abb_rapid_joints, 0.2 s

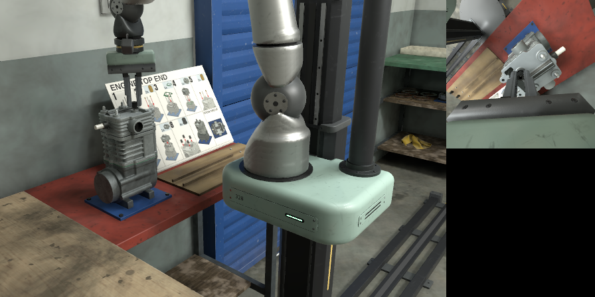R joints 62 4 -11 125 1 52 -127, 152 -349 1010, 0 0 -100, 81 -58 0, 12. Torso joints 500. Base. Camera 806 509 1273, -71 -62 -35, -65 76 -1
MoveAbsJ [61.6,3.6,-11.0,125.0,1.0,51.5,-127.5], vmax, fine, tool0;
g_MoveTo 12.2;
Set_torso [500.3];
Set_base [0.0,0.0,0.0];

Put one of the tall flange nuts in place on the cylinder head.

MoveAbsJ [60.1,3.7,-12.6,125.1,1.1,51.3,-101.5], vmax, fine, tool0;
g_MoveTo 0.3;
